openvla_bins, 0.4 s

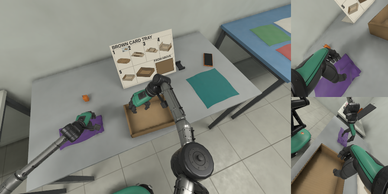R -26 68 729, 0 52 85, -96 23 -13, 44, tips 15 17 124, 21 76 125, 4 76 125, -13 76 122, -27 79 109. L -305 153 788, 3 48 87, 13 87 -48, 56, tips 15 -11 124, 21 -82 125, 4 -82 125, -12 -83 122, -28 -84 109. Base. Camera 1601, -4 -51 -86

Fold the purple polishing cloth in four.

128 128 128 128 128 128 115 128 128 128 128 128 128 128 128 128 128 128 128 128 128 128 125 129 128 128 134 139 177 128 135 128 128 122 128 128 121 128 128 122 128 128 122 127 128 128 128
